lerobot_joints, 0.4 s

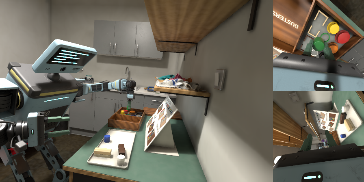R joints 109 85 -82 128 19 11 -25, 506 -230 1012, 60 80 1, 1 0 -100, 44. L joints 127 88 -81 102 -87 102 -134, 418 537 909, -1 0 -100, -52 85 0, 35. Torso joints 313. Base. Camera 959 -644 1259, -37 92 -15, 92 39 9
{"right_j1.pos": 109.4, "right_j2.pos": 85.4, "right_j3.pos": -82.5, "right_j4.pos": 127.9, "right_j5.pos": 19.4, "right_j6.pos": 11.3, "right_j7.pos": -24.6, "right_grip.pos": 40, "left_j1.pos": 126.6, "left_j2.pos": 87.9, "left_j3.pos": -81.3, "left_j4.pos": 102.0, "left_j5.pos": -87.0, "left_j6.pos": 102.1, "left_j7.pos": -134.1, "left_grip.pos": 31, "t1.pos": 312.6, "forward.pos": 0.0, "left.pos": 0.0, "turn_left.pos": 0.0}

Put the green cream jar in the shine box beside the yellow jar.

{"right_j1.pos": 109.4, "right_j2.pos": 85.4, "right_j3.pos": -82.5, "right_j4.pos": 127.9, "right_j5.pos": 19.4, "right_j6.pos": 11.3, "right_j7.pos": -24.6, "right_grip.pos": 40, "left_j1.pos": 122.0, "left_j2.pos": 91.8, "left_j3.pos": -83.3, "left_j4.pos": 100.8, "left_j5.pos": -88.6, "left_j6.pos": 95.9, "left_j7.pos": -138.4, "left_grip.pos": 22, "t1.pos": 312.6, "forward.pos": 0.0, "left.pos": 0.0, "turn_left.pos": 0.0}
